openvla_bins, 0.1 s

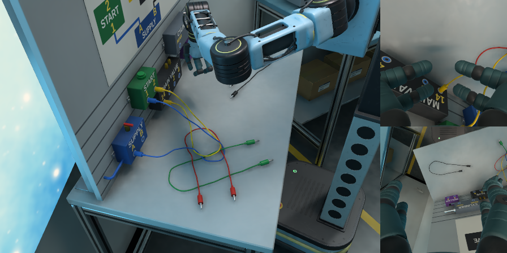R 314 -662 1008, 7 73 68, -53 61 -59, 112, tips 19 -66 131, 19 66 131, -19 66 131, -19 -66 131. L 28 -187 1206, 3 75 66, 39 60 -70, 25, tips 19 21 109, 19 -21 109, -19 -21 109, -19 21 109. Base. Camera 835, -7 -73 -68

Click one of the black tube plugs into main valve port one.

128 128 128 128 128 128 255 128 128 128 128 128 128 128 128 128 128 128 128 142 123 144 128 113 114 58 128 128 128 128 128 128 128 128 128 128 128 128 128 128 128
